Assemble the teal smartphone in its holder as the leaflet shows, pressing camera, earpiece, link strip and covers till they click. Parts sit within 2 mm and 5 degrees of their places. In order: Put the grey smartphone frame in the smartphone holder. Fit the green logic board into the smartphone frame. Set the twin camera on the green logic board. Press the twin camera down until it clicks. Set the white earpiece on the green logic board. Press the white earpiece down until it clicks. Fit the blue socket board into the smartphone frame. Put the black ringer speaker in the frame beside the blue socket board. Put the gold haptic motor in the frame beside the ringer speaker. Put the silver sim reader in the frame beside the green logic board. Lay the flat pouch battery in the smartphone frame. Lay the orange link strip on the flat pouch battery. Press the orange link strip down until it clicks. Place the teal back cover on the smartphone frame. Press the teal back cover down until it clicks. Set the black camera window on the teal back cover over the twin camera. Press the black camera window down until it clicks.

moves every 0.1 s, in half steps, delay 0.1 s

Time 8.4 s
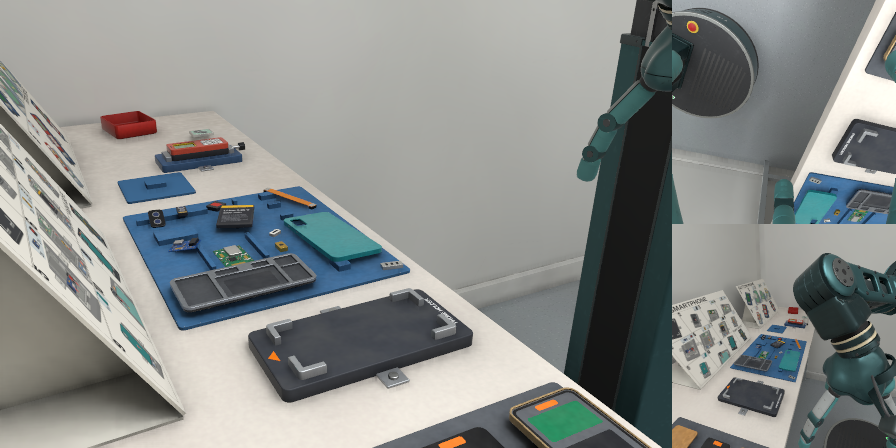C524 R580555382500600500402500479148t500416653i573542653m427542653e581500442

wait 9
R500500500498500501500
R498494505492506501500t500506500i495497500m505497500
R494486511481510502500t500512500i490494500m510494500
R484472527470514502500t500511500i490494500m510494500
R474456540460516503500t500509500i491495500m509495500
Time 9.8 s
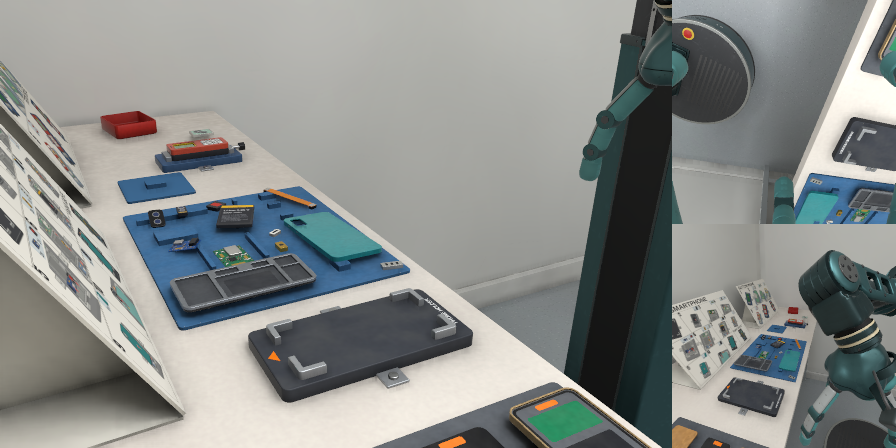C524 R579554383499600491401497483135t500424653i565538653m435538653e581506451

R464446556452514506500t500506500i491495500m509495500
R452442574446508511500t500505500i492495500m508495500
R441446588444498521500t500505500i497498500m503498500
R435464595451482542500t500503500
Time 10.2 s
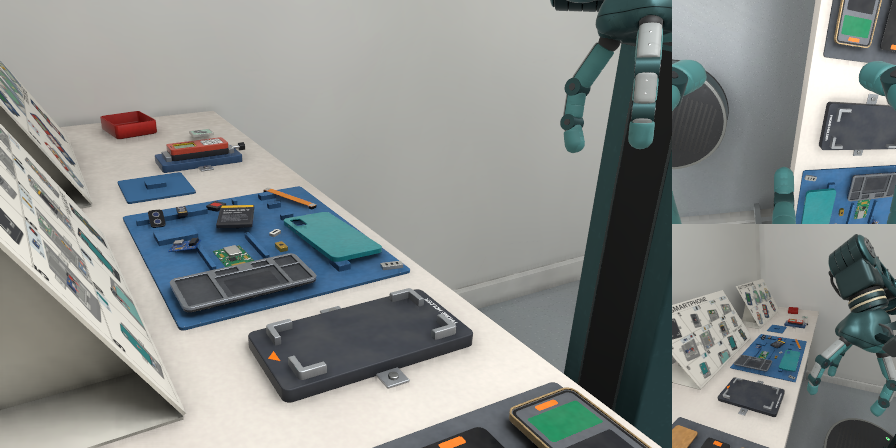C524 R572544393493593463401490493115t500432653i556533653m444532653e584514469

R435486595463468565500t500506501i487492500m513492500
R443502583482458578500t500499500i498499500m502499500
R452506569499454581500t500501500
R459508555512452582500t500501499
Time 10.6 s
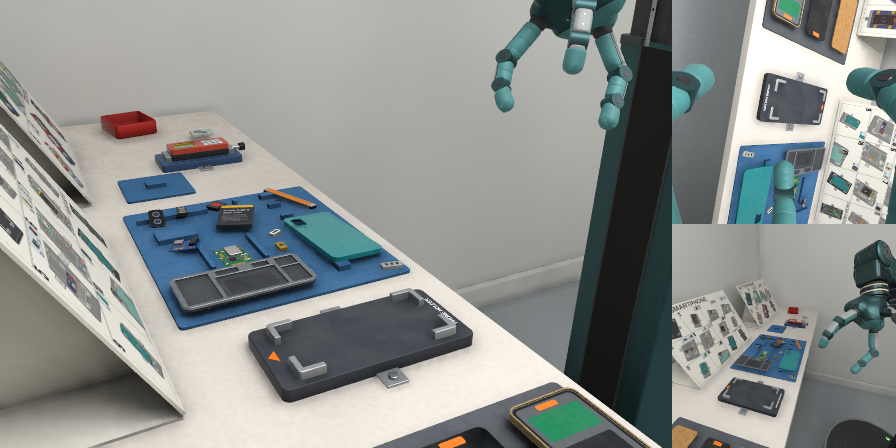C524 R558539412470569434419445478102t500436653i550529653m451529653e596518496

R463510549524450579500
R467508543536450576500
R468506541544450570500
R466508541554450563500
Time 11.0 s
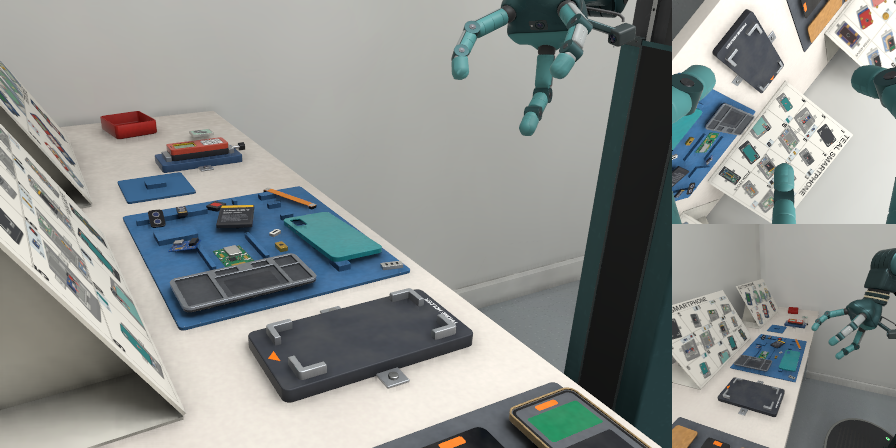C524 R550540422459562433471421446107t500438653i553531653m447531653e601517503

R465508544562450556500
R461510546571452545500
R454514553576456534500
R442524567580460517500
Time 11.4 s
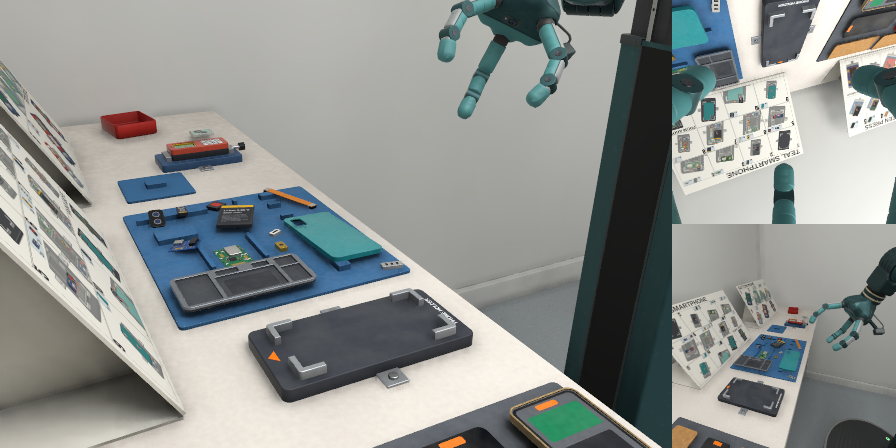C524 R543542432456573447521451415107t500438652i553531653m447531653e599518501

R433534580582464496500
R422548590573474472500
R416558597563482454500
R413564600546484447500
